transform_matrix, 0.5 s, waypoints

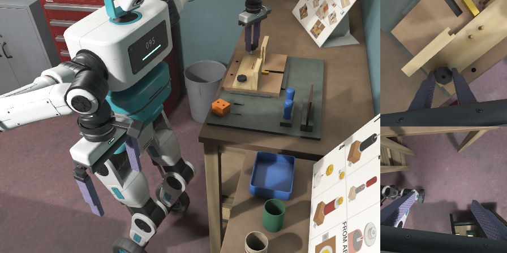R 346 -448 1101, 0 0 -100, 0 -100 0, 128. L 274 557 930, 0 1 -100, -35 -94 -1, 38. Base. Camera 775 -795 1707, -41 64 -65, 87 48 -7
right matrix: 1.000 0.000 0.000 0.346 0.000 -1.000 0.001 -0.448 0.000 -0.001 -1.000 1.101; gripper: 0.128
left matrix: 0.937 -0.350 0.002 0.274 -0.350 -0.937 0.006 0.557 0.000 -0.006 -1.000 0.930; gripper: 0.038
base: 0.000 0.000 0.000

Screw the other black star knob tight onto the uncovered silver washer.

left matrix: 0.937 -0.351 0.003 0.274 -0.351 -0.937 0.005 0.557 0.001 -0.006 -1.000 0.918; gripper: 0.000
